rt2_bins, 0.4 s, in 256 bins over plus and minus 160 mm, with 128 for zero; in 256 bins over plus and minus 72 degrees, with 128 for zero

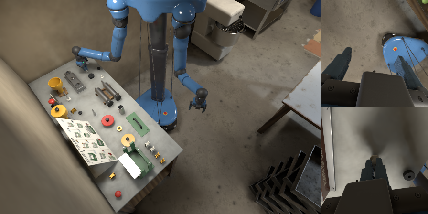R 158 -628 53, 0 0 -100, -99 17 0, 9. L 351 441 109, 0 0 -100, 0 -100 0, 94. Base. Camera 1135 342 1380, -50 -12 -86, -26 97 1

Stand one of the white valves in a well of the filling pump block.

0 159 83 168 128 128 170 255 128 128 128 128 128 128 0 128 128 128
